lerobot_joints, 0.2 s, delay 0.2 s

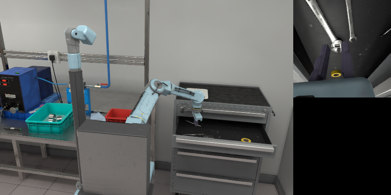R joints 5 65 -55 72 38 77 -11, 630 -325 120, 12 -2 -99, 96 26 11, 23. Torso joints 501. Base. Camera -994 -258 899, 92 15 -35, 17 -99 1
{"j1.pos": 4.9, "j2.pos": 65.0, "j3.pos": -55.3, "j4.pos": 71.8, "j5.pos": 37.5, "j6.pos": 76.8, "j7.pos": -10.7, "grip.pos": 33, "t1.pos": 501.3, "forward.pos": 0.0, "left.pos": 0.0, "turn_left.pos": 0.0}

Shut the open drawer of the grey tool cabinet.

{"j1.pos": 6.3, "j2.pos": 51.7, "j3.pos": -50.5, "j4.pos": 99.5, "j5.pos": 56.4, "j6.pos": 59.5, "j7.pos": -33.0, "grip.pos": 33, "t1.pos": 501.2, "forward.pos": 0.1, "left.pos": 0.1, "turn_left.pos": 0.0}
